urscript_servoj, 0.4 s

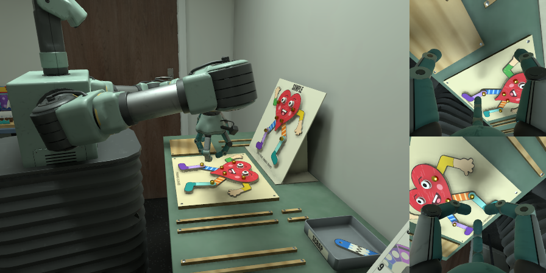R joints 105 28 -102 113 -109 96 59, 441 -89 114, 1 2 -100, -100 9 -1, 28, tips 0 -22 133, 19 11 133, -19 11 133. L joints 77 33 -63 88 132 -140 -88, 554 210 96, 0 0 -100, 98 -21 0, 142, tips 0 79 146, 68 -39 147, -68 -39 147. Torso joints 294. Base. Camera 118 -885 477, 33 89 -32, 94 -35 0
servoj([1.8405, 0.4896, -1.7721, 1.9649, -1.8970, 1.6715, 1.0245]) # right
rq_move(205) # right
set_thumb([0.000, -0.022, 0.133]) # right
set_index([0.019, 0.011, 0.133]) # right
set_middle([-0.019, 0.011, 0.133]) # right
servoj([1.3503, 0.5768, -1.0989, 1.5297, 2.2997, -2.4485, -1.5383]) # left
rq_move(1) # left
set_thumb([0.000, 0.079, 0.146]) # left
set_index([0.068, -0.039, 0.147]) # left
set_middle([-0.068, -0.039, 0.147]) # left
set_torso([0.294])
set_base([0.000, 0.000, 0.0000])

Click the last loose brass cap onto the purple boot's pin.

servoj([1.9189, 0.8059, -1.8364, 2.1090, -1.8997, 1.7099, 0.8285]) # right
set_thumb([0.000, -0.022, 0.132]) # right
set_middle([-0.019, 0.011, 0.132]) # right
rq_move(0) # left
set_base([0.000, 0.000, -0.0001])
